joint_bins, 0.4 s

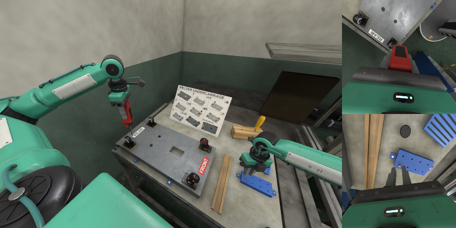R joints 85 33 -102 98 -93 82 36, 555 -147 71, -9 -6 -99, 49 -87 1, 17. L joints 90 87 -67 124 104 -110 -21, 385 440 327, 0 1 -100, -87 -50 -1, 42. Torso joints 614. Base. Camera 121 39 643, 69 41 -60, 51 -86 0

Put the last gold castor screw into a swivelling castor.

124 128 126 127 125 125 127 39 128 128 128 128 128 128 128 74 128 128 128 128
